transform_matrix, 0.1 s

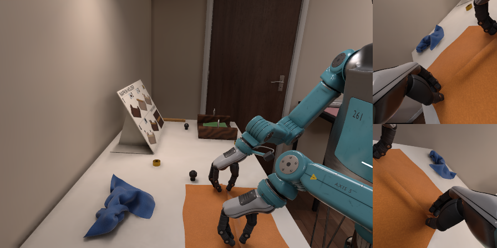R 479 -79 15, -1 0 -100, 100 7 -1, 14, tips 15 29 125, 21 58 125, 4 57 125. L 480 136 15, -1 0 -100, -100 7 1, 10, tips 15 -31 125, 21 -56 126, 4 -55 125. Base. Camera 615 589 436, -1 -95 -30, -100 0 4
right matrix: -0.068 0.998 -0.005 0.479 0.998 0.068 0.000 -0.079 0.000 -0.005 -1.000 0.015; gripper: 0.014; thumb: 0.015 0.029 0.125; index: 0.021 0.058 0.125; middle: 0.004 0.057 0.125
left matrix: -0.072 -0.997 -0.008 0.480 -0.997 0.072 -0.004 0.136 0.005 0.007 -1.000 0.015; gripper: 0.010; thumb: 0.015 -0.031 0.125; index: 0.021 -0.056 0.126; middle: 0.004 -0.055 0.125
base: 0.000 0.000 0.000

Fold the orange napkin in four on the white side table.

right matrix: -0.067 0.998 -0.006 0.480 0.998 0.067 -0.004 -0.080 -0.003 -0.006 -1.000 0.009; gripper: 0.004; thumb: 0.016 0.036 0.125; index: 0.021 0.053 0.125; middle: 0.004 0.052 0.125
left matrix: -0.071 -0.997 -0.009 0.481 -0.997 0.071 0.000 0.137 0.001 0.009 -1.000 0.010; gripper: 0.000; thumb: 0.015 -0.040 0.124; index: 0.021 -0.050 0.126; middle: 0.004 -0.050 0.125
